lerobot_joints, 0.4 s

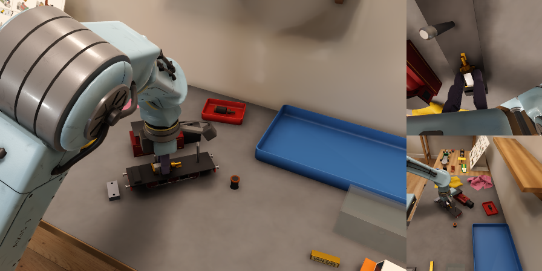R joints 45 30 52 111 -47 63 -132, 508 -50 48, 0 0 -100, -68 -73 0, 19. Torso joints 357. Base. Camera 56 -373 563, 70 36 -62, 47 -88 2
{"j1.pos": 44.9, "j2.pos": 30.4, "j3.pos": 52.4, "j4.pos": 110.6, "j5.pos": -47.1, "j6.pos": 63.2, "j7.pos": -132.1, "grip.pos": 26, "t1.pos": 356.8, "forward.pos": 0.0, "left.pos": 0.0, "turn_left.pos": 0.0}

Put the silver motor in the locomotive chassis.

{"j1.pos": 44.8, "j2.pos": 30.5, "j3.pos": 52.3, "j4.pos": 110.6, "j5.pos": -47.2, "j6.pos": 63.1, "j7.pos": -132.0, "grip.pos": 41, "t1.pos": 356.7, "forward.pos": 0.0, "left.pos": 0.1, "turn_left.pos": 0.0}
